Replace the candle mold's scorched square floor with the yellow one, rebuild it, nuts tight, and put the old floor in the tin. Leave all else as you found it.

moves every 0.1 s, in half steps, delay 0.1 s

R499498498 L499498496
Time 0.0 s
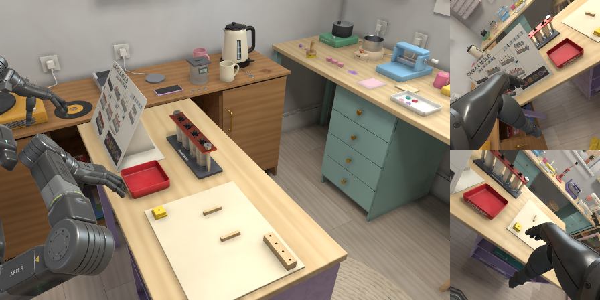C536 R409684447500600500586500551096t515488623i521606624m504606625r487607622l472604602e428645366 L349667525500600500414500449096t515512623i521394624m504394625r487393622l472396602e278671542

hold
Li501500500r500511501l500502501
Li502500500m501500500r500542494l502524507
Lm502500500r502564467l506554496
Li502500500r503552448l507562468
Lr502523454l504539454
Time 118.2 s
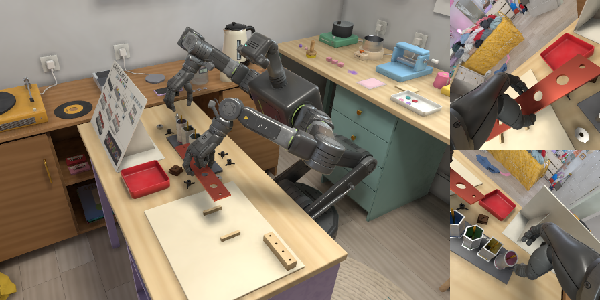C536 R454681576501600500417500445052t515513624i524580625m506580625r490541564l478540558e464647661 L476692493500600499589500545051t515486624i523420625m506420625r490457555l478458551e572670472

R447502599500484500500 L459460589502498499500e413444546
R449500596500484500500r500499501 L462460591e414446552
R450502594500486500500r500500501l500499501 L465464596e414450558
R460504577502488499500r500500501 L476472597e423454560
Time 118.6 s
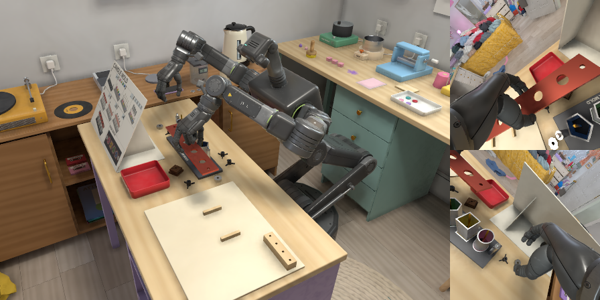C536 R442681599500600499424500435052t515513624i524580625m506580625r490540565l479540559e466661686 L467683515501600500589499546051t515486624i523420625m506420625r489457555l478458551e554659481

R473502555502492499500 L484478604501500502500
R487498528501496502500 L496486604
R497500511501498502500 L506494608
L511498598500498500500
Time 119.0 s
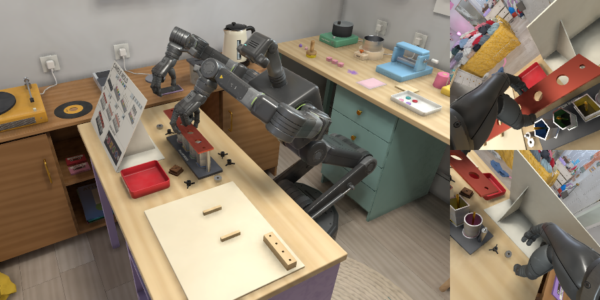C536 R438681607500600500427500431052t515513624i524580625m506580625r490540566l478539560e468665692 L465680538500600500589500546051t515486624i523420625m506420625r489457555l478458551e543652491

L512504584e452468562
L511512563
L506522540
L506528521
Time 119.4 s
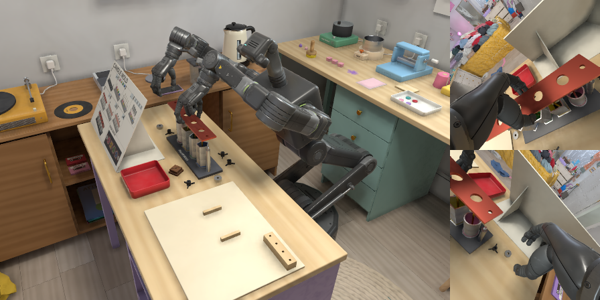C536 R438682608500600500427500431052t515513624i524580625m506580625r490540566l478539560e468665692 L467682551500600500588500547051t515486624i523420625m506420625r489457555l478458551e538649497

L504530507
L505522503
L502510499
hold
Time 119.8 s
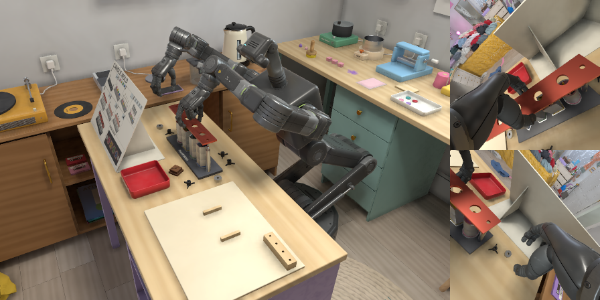C536 R438682607500600500427500431052t515513624i524580625m506580625r490540566l478539560e468665692 L467687553500600500588500547051t515486624i523420625m506420625r489457555l478458551e536651498

hold
L504500499
hold
L504502499498500501500
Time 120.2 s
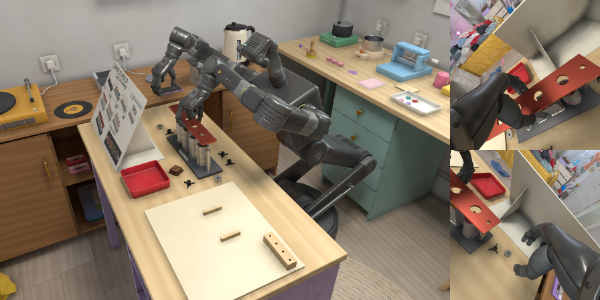C536 R438682607500600500427500431052t515513624i524580625m506580625r490540566l478539560e468665692 L467687554500600500588500547051t515486624i523420625m506420625r489457555l478458551e536651498

L503506497496502499500
L504508499
L504510499
L504510499
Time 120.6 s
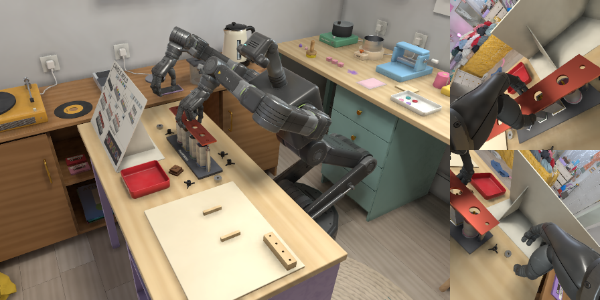C536 R438682607500600500427500431052t515513624i524580625m506580625r490540566l478539560e468665692 L467688553501600498589500546051t515486624i523420625m506420625r489457555l478458551e536651498

L503510497
L503510497
L504512499
L502510499
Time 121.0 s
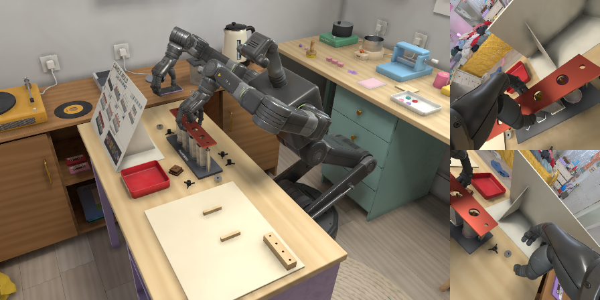C536 R438682607500600500427500431052t515513624i524580625m506580625r490540566l478539560e468665692 L467691553501600498589500546051t515486624i523420625m506420625r489457555l478458551e535652498

L502510499
L503510497
L503512497
L503510497
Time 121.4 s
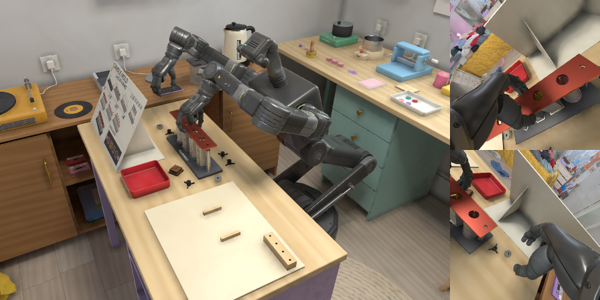C536 R438682607500600500427500431052t515513624i524580625m506580625r490540566l478539560e468665692 L467693553501600498589500546051t515486624i523420625m506420625r489457555l478458551e535653497

L504510499
L504510499
L505508497
L506504498
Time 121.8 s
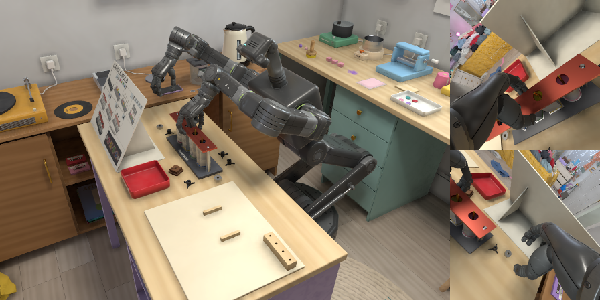C536 R438682607500600500427500431052t515513624i524580625m506580625r490540566l478539560e468665692 L467695553501600498589500546051t515486624i523420625m506420625r489457555l478458551e535654497

hold
L504502501
L502504501t500477496i500511499m499511497
L501504502
L501504502
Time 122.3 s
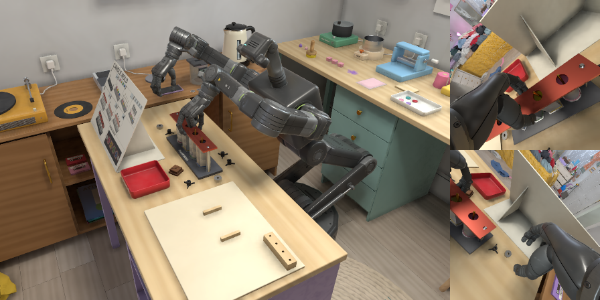C536 R438682607500600500427500431052t515513624i524580625m506580625r490540566l478539560e468665692 L467695553501600498588500547051t515486624i524420625m506420625r489457555l478458551e534654497

L499504498
R501500498 L499502496
L503500495
L505500495
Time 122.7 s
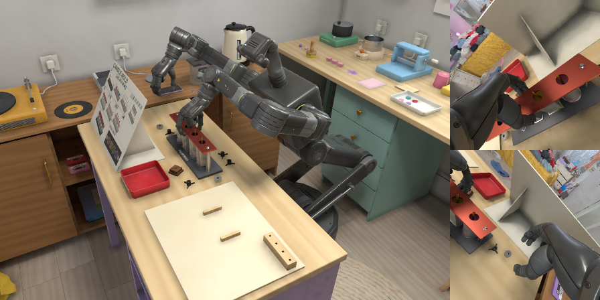C536 R437682607500600500427500431052t515513624i524580625m506580625r490540566l478539560e468665692 L466696553501600498589500546051t515486624i524420625m506420625r489457555l478458551e534654497

L505502497
L504504501
L504504501
hold
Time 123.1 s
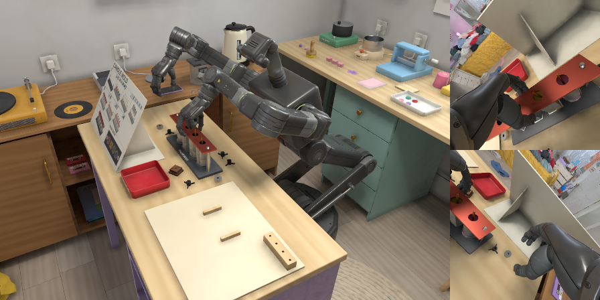C536 R437682607500600500427500431052t515513624i524580625m506580625r490540566l478539560e468665692 L467697553501600498588500547051t515486624i524420625m506420625r489457555l478458551e534655497

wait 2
R502504499t500503500i500497500m500497500 L504502499t500483497i499509499m500509498
R499508498t500505500i500495500m500495500 Lt500494500i500503500m500503500
R499512498i500495500 Lt500501500i500499500m500499500
R499512496t500501500i500499500m500499500 L501500498t500501500i500499500m500499500
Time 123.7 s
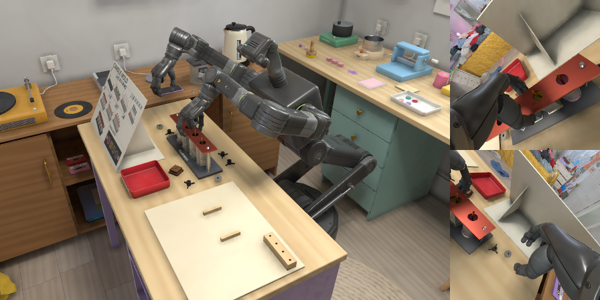C536 R437683607500600500427500431046t515516625i524577626m506577625r490540566l478539560e468665692 L467697553501600498589500547052t515487625i524420625m506420626r489457555l478458551e534655497

R499514496500502500500t500507499i500497499m500497499r500500499l500500499 L501488498t500502500i500498500m500498500e488484524
R499518496t500501500i500499500m500499500r500500501l501500500 L504474499t500502500i500498500m500498500
R497524497500502500500t500505500i500497500m500497500r500500499 L504458499t500506500i500494500m500494500r500501501l500501501
R495528495500502500500t500499500i500500501m500500501r500500501 L505448497t500497500i500503500m500503500r501503511l501503509
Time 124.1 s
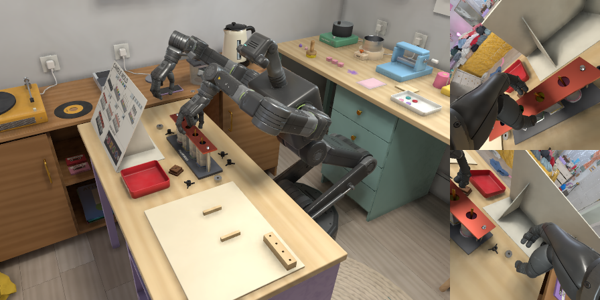C536 R436687607500600500426500432039t515520624i524574625m506574625r490540566l479539559e467667693 L467692553501600498589500546059t515490625i524416625m506416625r490457556l478458551e535652498

R493530496500502500500 L509446487t500495500i500505500m500505500
R495532495500502500500i500501500 L516454475t500489500i500511500m500509500
R494534493500502500500 L530468451t500496500i500505500
R492534494500504500500 L545484428502498499500t500496500i500504500m500505500e541498468
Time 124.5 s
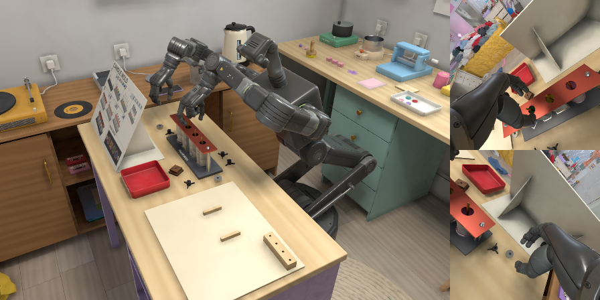C536 R434692606500600500426500433039t515520624i524574626m506574626r490540566l479539560e467669693 L469682550501600498589500546046t515484625i524423625m506422626r491460566l479461560e538650497

R492534494 L556496413m500502500
R492536494 L560498408t501491498i499505499m500504498r500500498l500499498
R493538496501502502500 L562502405502500501500t500499500i500501500m500501500r499500500l500499500
R491536496500504500500 L560506406m501500500e568524459
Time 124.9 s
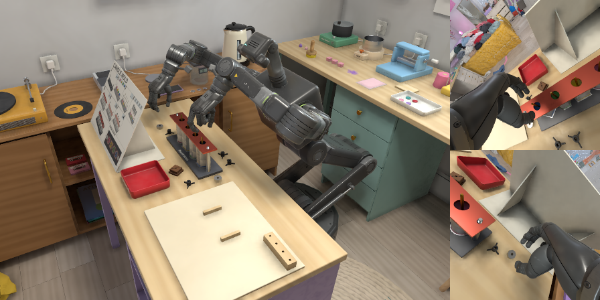C536 R432701605500600500424500435040t515520624i524575625m506574626r490540566l479539560e466672693 L481681530500600499588500547036t516478624i523427625m506427624r490460565l479461559e557655482

R493534496 L556522413r500500501l500500501
R493532496500502500500e508512514 L549540427t500501500m500499500
R493532496501502502500 L534564448
R493528496 L519578470
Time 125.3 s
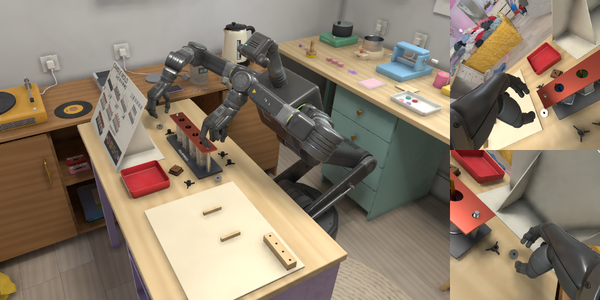C536 R430707604500600500423500436040t515520624i524575625m506574626r490540566l479539560e466674694 L491689514500600500588500547040t515481624i524426625m506426625r490460566l478461560e572664474

R495526495500502500500 L509586487
R497522497 L505588497e488526493
R499516496500502500500 L502580499e482516496
R499512498 L502566499
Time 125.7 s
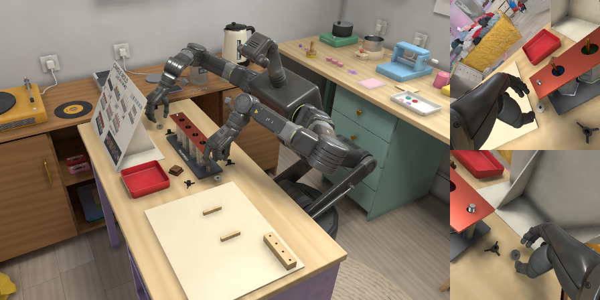C536 R428712604500600500422500437040t515520624i524575625m506574626r490540566l479539560e465675693 L492704513500600500588500547040t515481624i524426625m506425625r490460566l478461560e574671471

R499512498 L502552499
R499510498 L504536499
R501506498 L504520499
hold
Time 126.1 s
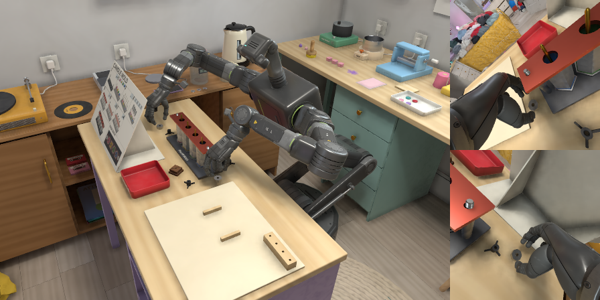C536 R428714604500600500422500437040t515520624i524575625m506574626r490540566l479539560e465676693 L492714513500600500588500547040t515481624i524426625m506425625r490460566l478461560e575675470

hold
L501502498
hold
hold
R504510499500502500500 L503506497500490500500
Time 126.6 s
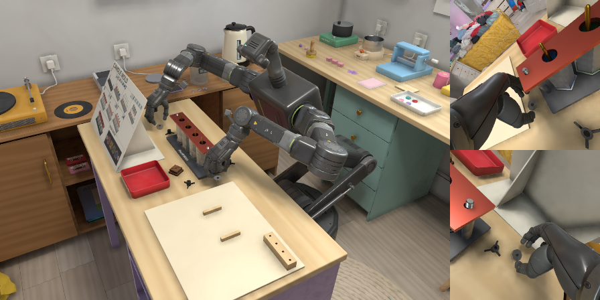C536 R428714604500600500422500437040t515520624i524575625m506574626r490540566l479539560e465676693 L491714513500600500588500547040t515481624i524426625m506425625r490460566l478461560e575675470

R504518499500504500500 L503512497500480500500
R502522499500506500500 L501520498500472500500
R502522499 L501522498501468502500
R502522499500504500500 L501526498501476502500
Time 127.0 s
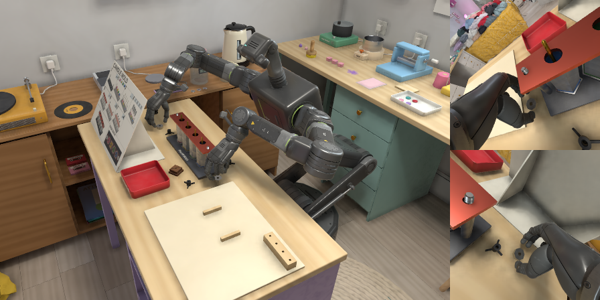C536 R428718604500600500420500440040t515520624i524575625m506574626r490540566l479539560e465677693 L492717513500600500580500560040t515481624i524426625m506425625r490460566l478461560e572675471

R504522499500504500500t500502500i500497500m500497500 L504528499500488500500t500497500i500503500m500502500
R503516497t500508500i500491500m500491500 L503522497t500491500i500509500m500508500
R503510497t500511500i500488500m500488500 L501512498t500488500i500512500m500512500
Rt500510501i500494500m500494500 Lt500495500i500502500m500505500
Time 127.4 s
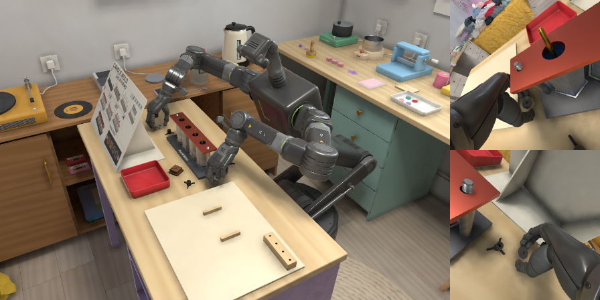C536 R428721604500600500419500441030t515524624i524569626m506569626r490540566l479539560e465679693 L492721513500600500575500567030t515476624i524431626m506430625r490460566l478461560e569677471

Rt499500500i500494499m500498499 Lt500496499i499502499m500501499r500500499l500500499
Rt500504498i500497499m500497498r500500499l500500499 Lt501490497i499505498m500501498r500500497l500500498
Rt501511496i499494498m500493497r500500497l500500498 Lt501490497m500503498l501500497
Ri499496499m500494498l500500497 Lt501496499i500504499m500501500r500500497
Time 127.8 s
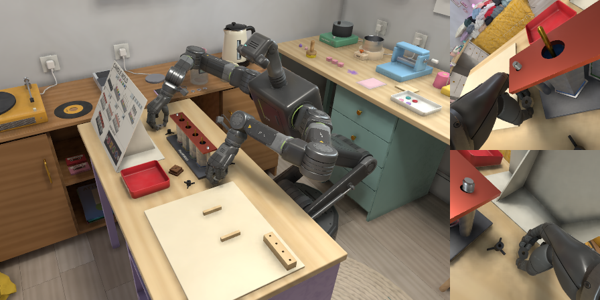C536 R428722604500600500419500441024t515526624i524564625m506565625r490540566l479539559e465679693 L491722513500600500575500567023t515471624i524433625m506434624r490460564l478461558e568677471

R502500499t501512497i499495499m500494498r500500497 Lt501495499i499505499m500502500r500500497l501499498
Rr500500497l501500497 Lt501493498i499506498m500503499r500500497l501500498
R502492499r500500497 L504494499t501492498r500500497l500500498e479484508
R503478497r500500497l501501498 L504480499t501490498i499508499m500504499r500500497l500500498e480476509
